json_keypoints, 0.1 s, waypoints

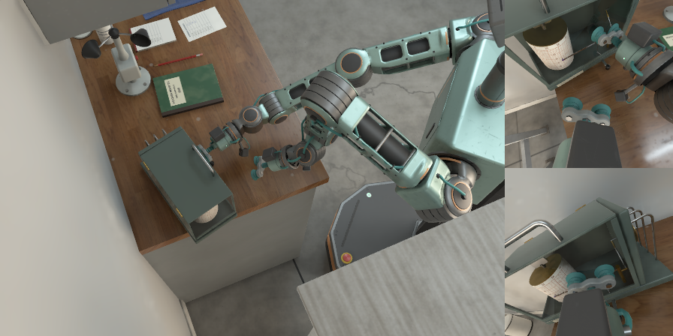R 709 260 115, 52 84 -13, 81 -54 -25, 0. L 542 230 112, 72 28 -63, 22 -96 -16, 40. Camera 286 795 1493, 18 -37 -91, -92 -39 -2
{"right": {"points": [646.4, 159.0, 130.1, 700.8, 265.7, 117.4, 717.0, 255.0, 112.5]}, "left": {"points": [454.9, 196.6, 187.7, 548.5, 200.9, 106.9, 535.1, 258.5, 116.7]}}

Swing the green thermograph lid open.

{"right": {"points": [646.9, 158.7, 132.9, 702.0, 264.9, 119.4, 718.1, 254.1, 114.4]}, "left": {"points": [456.0, 198.0, 187.2, 549.4, 201.5, 106.1, 536.2, 259.2, 115.6]}}
